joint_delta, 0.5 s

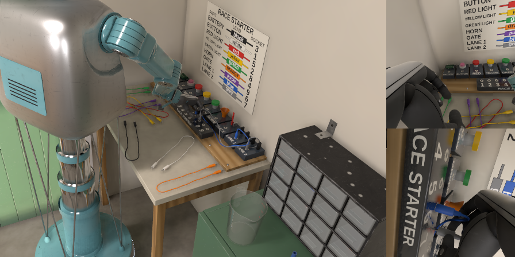R joints 52 7 -103 41 10 -87 67, 492 -305 68, -18 -83 -53, 97 -25 7, 1, tips 17 35 106, 19 56 108, 6 45 63. L joints 9 24 -15 135 35 -84 43, 382 113 297, -4 -50 -86, -100 8 -1, 12, tips 17 -28 107, 17 -66 108, 6 -44 74. Torso joints 467. Base. Camera -804 -879 994, 74 35 -58, 48 -87 9

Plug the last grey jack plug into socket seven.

R495492500483499510501499t502514492i503486491m500500500 L501500500499500500500501t500500500i500499501m500499500 B500500500
